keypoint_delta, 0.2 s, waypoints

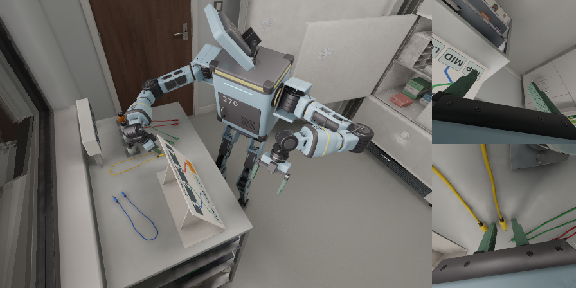R -277 1016 904, 40 88 23, -50 0 86, 32. L 248 831 569, -24 91 -34, 82 1 -57, 110. Base. Camera 1031, 3 73 69, 100 -5 0

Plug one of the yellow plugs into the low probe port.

R500503500498499503503499495 L500501500500500500500500500
